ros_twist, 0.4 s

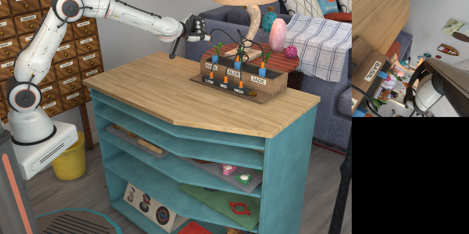R 791 -468 216, 61 -74 -30, 77 63 0, 0, tips 26 51 155, 26 78 157, 9 64 89, -14 62 79, -32 60 72. Camera -821 -1060 738, 78 39 -48, 42 -91 -5

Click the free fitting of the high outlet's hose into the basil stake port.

twist: {linear: {x: 0.076, y: -0.050, z: -0.105}, angular: {x: 0.00, y: -0.01, z: 0.00}}
gripper: {position: 0.000}
thumb: {thumb_x: 0.000, thumb_y: 0.000, thumb_z: 0.000}
index: {index_x: 0.000, index_y: 0.000, index_z: 0.000}
middle: {middle_x: 0.000, middle_y: 0.000, middle_z: 0.000}
ring: {ring_x: 0.000, ring_y: 0.000, ring_z: 0.000}
little: {little_x: 0.000, little_y: 0.000, little_z: 0.000}
